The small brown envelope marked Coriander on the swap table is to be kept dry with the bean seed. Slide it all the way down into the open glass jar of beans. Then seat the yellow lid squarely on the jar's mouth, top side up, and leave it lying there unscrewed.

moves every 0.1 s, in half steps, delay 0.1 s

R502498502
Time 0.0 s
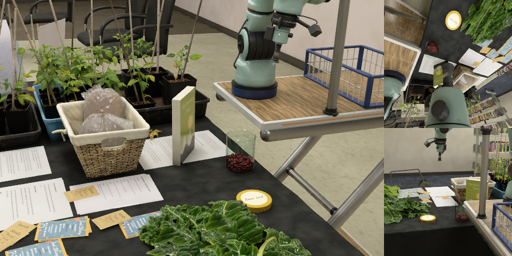C523 R558581559483598495456488411040e567492647

R496500501500502500500
R486502500498508500500
R467508499496516501500
R449512498496524499500
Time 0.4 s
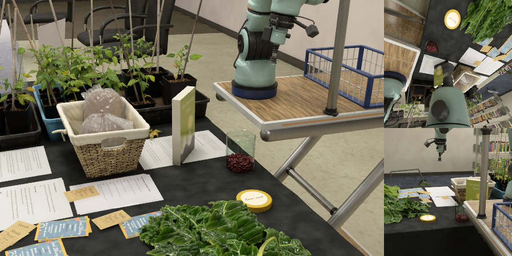C523 R555582559483598495450487414040e566492647

R435518498494530499500
R427520497492534499500
R423522498492538499500
R423522498494538499500
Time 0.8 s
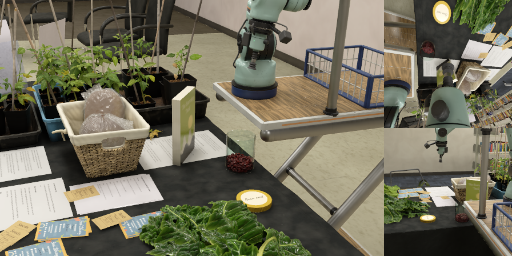C523 R541586558483598494433484428040e564493644

R422524496494536501500
R422524496492536501500
R422524496492538499500
R424526496492538499500
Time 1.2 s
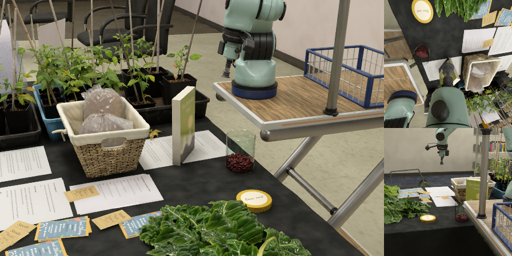C523 R521592557481598494413481454040e560496635

R425528498492538499500e489518459
R425528498492536499500
R426528495492536499500
R427530497492536501500
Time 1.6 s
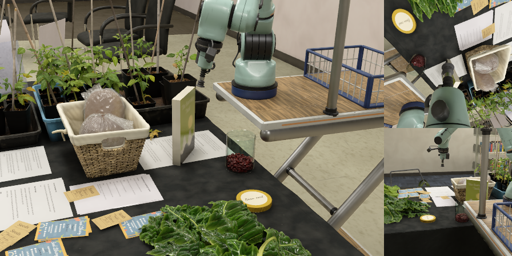C523 R504599556481598494404480482040e557500626

R426532495490536502500
R426534495490538500500
R429534497492538499500
R431536497492536499500
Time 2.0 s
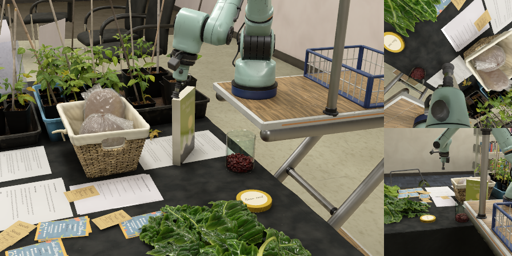C523 R487607554479598493403480511040e551506616

R429538497490536500500
R431540497490536500500
R433542497492536499500
R434544494492536499500
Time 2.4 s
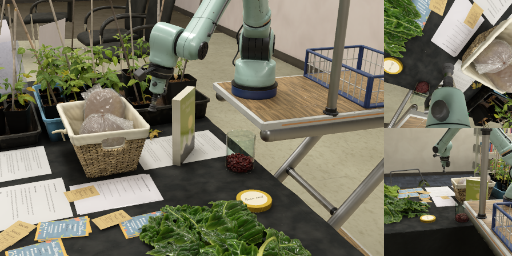C523 R471616553478597493410482539040e542515607

R437546496490536500500
R437546496490536500500
R439550496489538498500
R441552495489536498500
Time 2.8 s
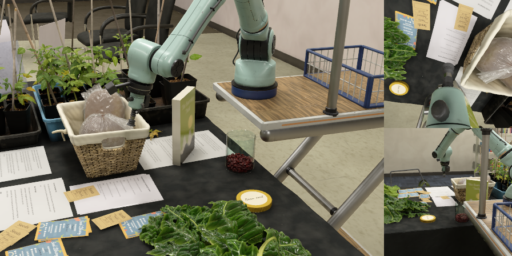C523 R457628551477597493424487564040e533526598

R445554497490536500500e466560465
R447558496490536500500
R450562494490536500500
R453564495490536500500
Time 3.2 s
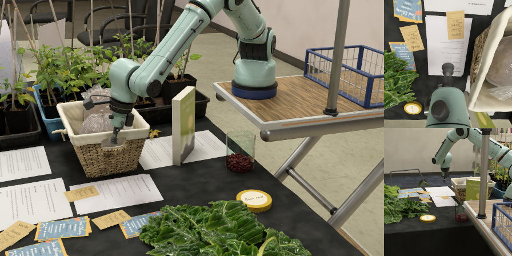C523 R446639550476597492442492581040e526536593

R457566495490536500500
R463568494490536500500
R469564495490534500500
R475560496490532500500
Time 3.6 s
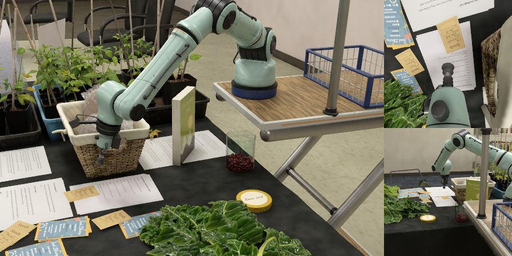C523 R436656548475596492470500595040e518555587

R481548497492524499500
R490530500494514499500
R496514501496508501500
hold
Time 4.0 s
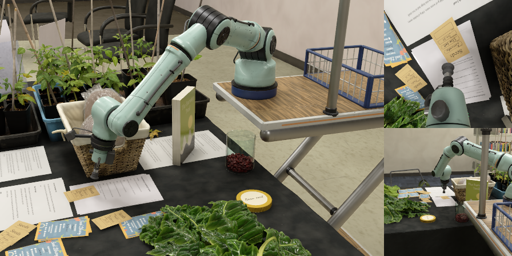C523 R433665548474596491483505598040e515563585

R500498500500500500500
hold
R502498502500500500460
R502502502501500496500
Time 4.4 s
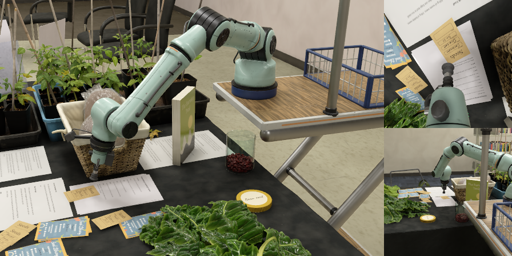C523 R433665548474596491483505599040e515563585

R499512504504500487500
R495526505507500479500
R495538505509500470500
R497540505509500470500
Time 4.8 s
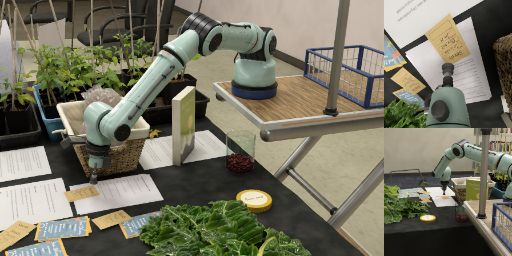C523 R432669548486599495484503599000e510567587

R499536504507500479500
R500526502504500489500
R500516502501500496500
R502506502
